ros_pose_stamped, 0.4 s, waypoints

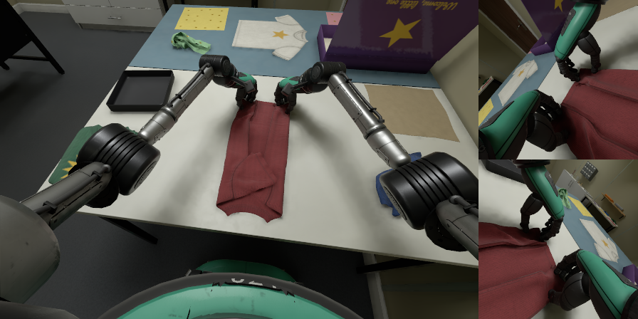R 671 -81 798, 3 2 -100, 82 57 3, 31, tips 15 24 125, 21 69 126, 4 69 125, -13 70 122, -28 72 110. L 677 51 798, 3 -2 -100, -81 58 -4, 31, tips 15 -24 124, 21 -70 125, 4 -70 125, -12 -70 122, -28 -72 109. Base. Head 6 51. Camera 119 8 1297, 54 7 -84, 11 -99 -1
right_pose: {position: {x: 0.6714, y: -0.0807, z: 0.7982}, orientation: {x: 0.465, y: 0.885, z: 0.014, w: 0.007}}
right_gripper: {position: 0.0306}
right_thumb: {thumb_x: 0.0148, thumb_y: 0.0237, thumb_z: 0.1245}
right_index: {index_x: 0.0208, index_y: 0.0694, index_z: 0.1256}
right_middle: {middle_x: 0.0039, middle_y: 0.0693, middle_z: 0.1252}
right_ring: {ring_x: -0.0126, ring_y: 0.0702, ring_z: 0.1220}
right_little: {little_x: -0.0279, little_y: 0.0716, little_z: 0.1096}
left_pose: {position: {x: 0.6775, y: 0.0511, z: 0.7982}, orientation: {x: -0.459, y: 0.888, z: -0.016, w: 0.011}}
left_gripper: {position: 0.0308}
left_thumb: {thumb_x: 0.0146, thumb_y: -0.0238, thumb_z: 0.1243}
left_index: {index_x: 0.0208, index_y: -0.0695, index_z: 0.1251}
left_middle: {middle_x: 0.0040, middle_y: -0.0698, middle_z: 0.1249}
left_ring: {ring_x: -0.0122, ring_y: -0.0696, ring_z: 0.1220}
left_little: {little_x: -0.0279, little_y: -0.0722, little_z: 0.1094}
base: {forward: 0.0000, left: 0.0000, turn_left: 0.000}
head: {pan: 0.110, tilt: 0.892}

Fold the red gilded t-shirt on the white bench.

right_pose: {position: {x: 0.6667, y: -0.0805, z: 0.7936}, orientation: {x: 0.466, y: 0.885, z: 0.015, w: 0.008}}
right_gripper: {position: 0.0156}
right_thumb: {thumb_x: 0.0151, thumb_y: 0.0316, thumb_z: 0.1244}
right_index: {index_x: 0.0208, index_y: 0.0614, index_z: 0.1253}
right_middle: {middle_x: 0.0039, middle_y: 0.0604, middle_z: 0.1250}
right_ring: {ring_x: -0.0126, ring_y: 0.0596, ring_z: 0.1220}
right_little: {little_x: -0.0279, little_y: 0.0617, little_z: 0.1096}
left_pose: {position: {x: 0.6731, y: 0.0514, z: 0.7947}, orientation: {x: -0.459, y: 0.888, z: -0.017, w: 0.012}}
left_gripper: {position: 0.0181}
left_thumb: {thumb_x: 0.0153, thumb_y: -0.0308, thumb_z: 0.1242}
left_index: {index_x: 0.0208, index_y: -0.0634, index_z: 0.1252}
left_middle: {middle_x: 0.0040, middle_y: -0.0627, middle_z: 0.1249}
left_ring: {ring_x: -0.0122, ring_y: -0.0590, ring_z: 0.1220}
left_little: {little_x: -0.0280, little_y: -0.0624, little_z: 0.1094}
base: {forward: 0.0001, left: 0.0000, turn_left: 0.000}
